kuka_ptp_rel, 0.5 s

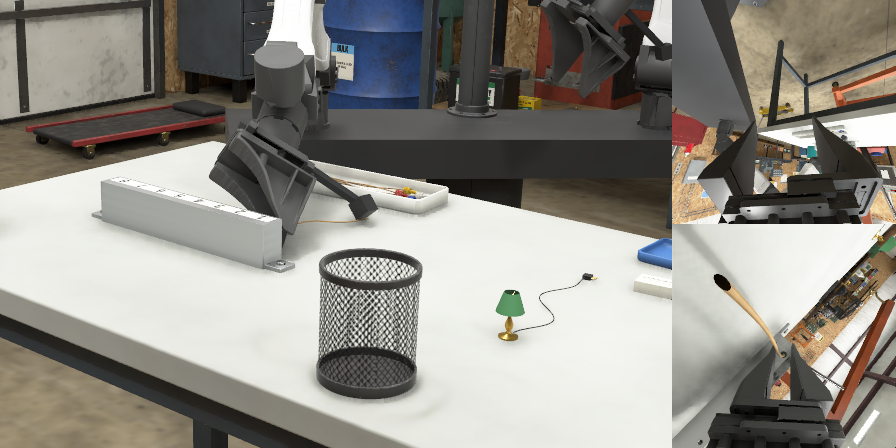R joints -10 51 84 -24 96 59, 717 -395 25, 90 -26 -36, 44 45 78, 20. L joints 37 -8 118 43 61 -31, 269 68 110, 4 -62 -78, 97 21 -13, 75. Camera 1857 -494 389, -95 13 -30, 13 99 3

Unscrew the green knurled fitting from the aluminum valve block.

R: PTP_REL {A1 -0.43, A2 0.74, A3 1.05, A4 -3.90, A5 -1.02, A6 2.36}
R: GRIP(2.9)
